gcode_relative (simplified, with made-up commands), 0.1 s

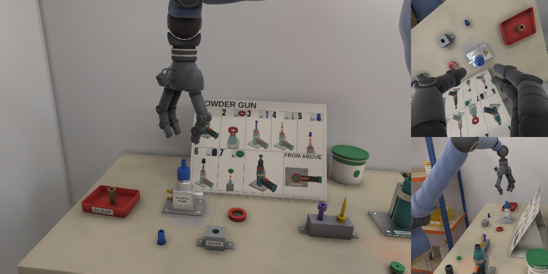R 611 -517 228, 1 0 -100, 97 -24 1, 55, tips 0 -40 177, 15 38 178, -15 38 178. Base. Camera 261 76 468, 41 -84 -35, -90 -44 3

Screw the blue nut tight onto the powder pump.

G91 G1 X0.3 Y0.1 Z2.2 A0.0 B0.0 C0.0 S55.4
